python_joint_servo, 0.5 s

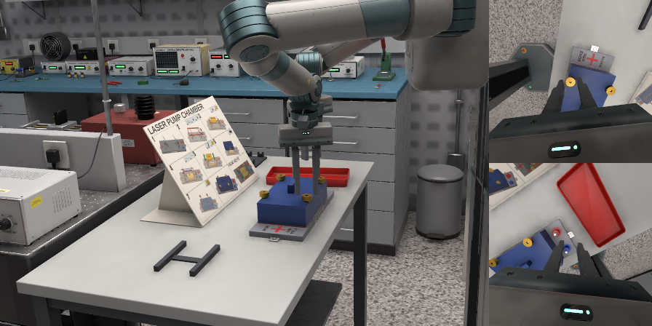R joints 57 34 -83 134 -118 99 145, 386 -118 121, 0 0 -100, -76 -65 0, 33. L joints 91 28 -128 134 -117 63 -149, 384 133 105, 0 0 -100, 99 16 0, 33. Torso joints 878. Base. Camera 282 1595 633, 17 -94 -29, -99 -16 -5
right.servo_j([0.993, 0.597, -1.454, 2.331, -2.068, 1.735, 2.532])
right.gripper.move(0.033)
left.servo_j([1.587, 0.488, -2.227, 2.330, -2.048, 1.106, -2.593])
left.gripper.move(0.033)
torso.move(0.878)
base.move(0.000, 0.000, 0.000)

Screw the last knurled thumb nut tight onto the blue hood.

left.servo_j([1.686, 0.607, -2.172, 2.426, -1.937, 1.155, -2.442])
